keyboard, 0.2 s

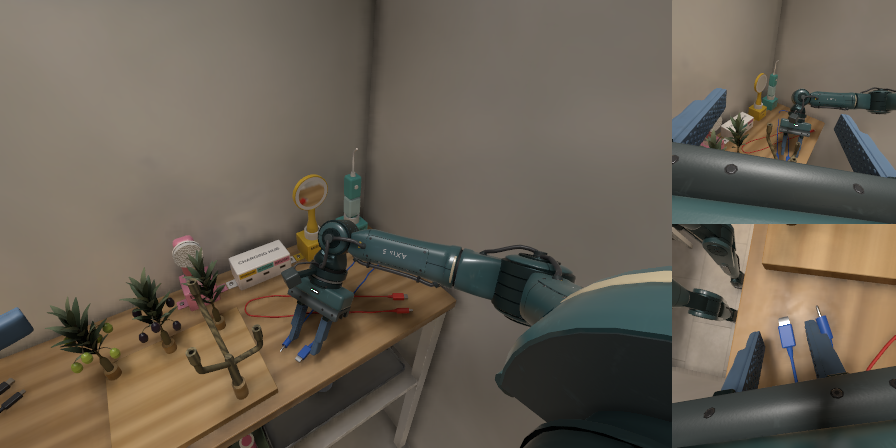R -58 546 364, -30 85 -43, -81 1 59, 42. L -279 192 170, 53 7 84, 84 4 -53, 110. Base. Head -32 37. Camera 585, 0 60 80, 100 0 0

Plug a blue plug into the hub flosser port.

R> f1
